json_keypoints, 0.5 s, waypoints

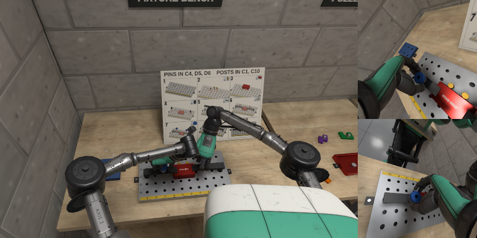R 483 -38 98, 1 0 -100, -90 44 -1, 39, tips 15 20 124, 24 73 126, 6 74 125, -10 40 66, -21 39 59. L 483 143 98, 0 0 -100, -43 -90 0, 40, tips 15 -19 124, 24 -74 126, 6 -74 125, -10 -40 66, -22 -39 59. Base. Camera -23 166 888, 69 -11 -71, -11 -99 4
{"right": {"points": [481.7, -37.8, 217.5, 509.6, -50.6, 97.9, 456.9, -25.0, 97.2], "thumb": [14.8, 20.1, 124.2], "index": [23.9, 73.4, 125.8], "middle": [6.2, 74.1, 125.0], "ring": [-9.9, 40.0, 66.0], "little": [-21.4, 39.3, 59.4]}, "left": {"points": [482.8, 143.5, 217.8, 470.2, 116.3, 97.8, 495.5, 170.3, 97.8], "thumb": [14.6, -19.2, 124.3], "index": [24.0, -73.8, 125.7], "middle": [6.5, -74.0, 125.3], "ring": [-9.9, -39.8, 65.7], "little": [-21.6, -39.2, 59.3]}, "base": [0.0, 0.0, 0.000]}

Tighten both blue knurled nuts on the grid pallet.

{"right": {"points": [482.8, -37.0, 217.1, 510.5, -49.7, 97.4, 458.1, -24.3, 96.8], "thumb": [14.9, 20.2, 124.2], "middle": [6.3, 73.7, 124.9], "ring": [-10.0, 40.3, 65.9], "little": [-21.1, 39.1, 58.9]}, "left": {"points": [483.7, 143.3, 215.9, 470.6, 116.0, 95.9, 496.2, 170.4, 95.8], "thumb": [14.6, -19.6, 124.3], "index": [24.0, -73.7, 125.7], "middle": [6.5, -74.7, 125.2], "ring": [-10.0, -40.1, 64.9], "little": [-21.3, -39.2, 59.0]}, "base": [0.1, 0.0, 0.000]}
